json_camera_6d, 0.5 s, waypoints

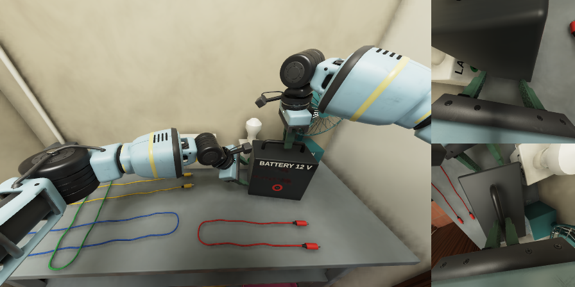R 222 -2 445, 14 79 59, 13 -61 78, 12. L 109 109 533, 63 45 63, -11 86 -50, 70. Base. Camera 1291, 0 -84 -55
{"right": {"position": [0.222, -0.002, 0.445], "rotation": [-0.981, 0.030, 0.190, 0.133, -0.608, 0.782], "gripper": 0.012}, "left": {"position": [0.109, 0.109, 0.533], "rotation": [0.766, -0.247, -0.593, -0.112, 0.857, -0.502], "gripper": 0.070}, "base": [0.000, 0.000, 0.000]}

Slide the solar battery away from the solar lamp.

{"right": {"position": [0.217, -0.012, 0.436], "rotation": [-0.984, 0.044, 0.170, 0.108, -0.616, 0.781], "gripper": 0.000}, "left": {"position": [0.115, 0.109, 0.531], "rotation": [0.757, -0.255, -0.601, -0.105, 0.861, -0.498], "gripper": 0.070}, "base": [0.000, 0.000, 0.000]}
